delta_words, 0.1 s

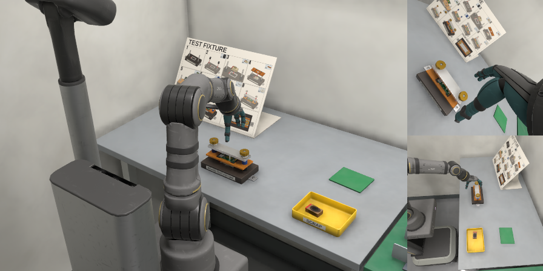R 54 777 1355, 0 100 0, 46 0 89, 81, tips 12 -10 103, 20 89 104, 6 89 106. Base. Camera 952, -3 50 86, 100 5 0

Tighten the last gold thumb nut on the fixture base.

R left 15 up 18 near 5 cw 4t500500500i500500500m500500500
